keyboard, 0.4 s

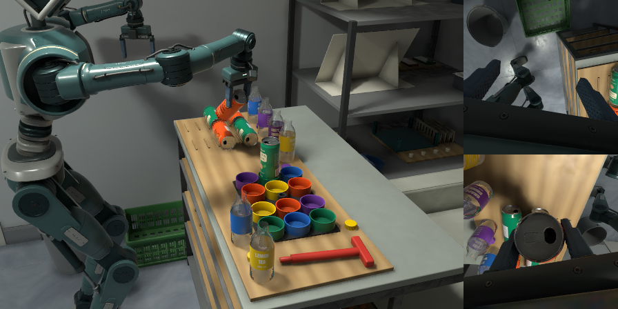R 9 541 1413, -10 99 13, -81 0 -59, 57. L -390 503 1853, -1 100 0, 98 1 -18, 110. Base. Camera 763, -1 46 89, 100 2 0

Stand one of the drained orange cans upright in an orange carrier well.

R> d66 r53 s83 k12 q8 l11 x2
